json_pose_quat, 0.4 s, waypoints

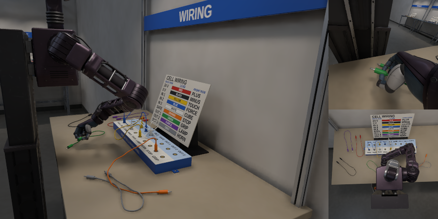R 120 18 42, -35 -38 -86, -74 67 0, 2, tips 15 27 90, 15 47 91, 5 37 57, -8 34 52, -17 33 47. Base. Camera -1 -1114 481, 43 87 -25, 90 -44 3
{"arm": {"position": [0.120, 0.018, 0.042], "rotation": [0.244, 0.391, -0.881, 0.107], "gripper": 0.002, "thumb": [0.015, 0.027, 0.090], "index": [0.015, 0.047, 0.091], "middle": [0.005, 0.037, 0.057], "ring": [-0.008, 0.034, 0.052], "little": [-0.017, 0.033, 0.047]}, "base": [0.000, 0.000, 0.000]}

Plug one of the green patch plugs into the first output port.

{"arm": {"position": [0.120, 0.019, 0.048], "rotation": [0.246, 0.391, -0.880, 0.107], "gripper": 0.000, "thumb": [0.016, 0.035, 0.086], "index": [0.017, 0.040, 0.087], "middle": [0.006, 0.037, 0.054], "ring": [-0.008, 0.034, 0.049], "little": [-0.018, 0.033, 0.044]}}
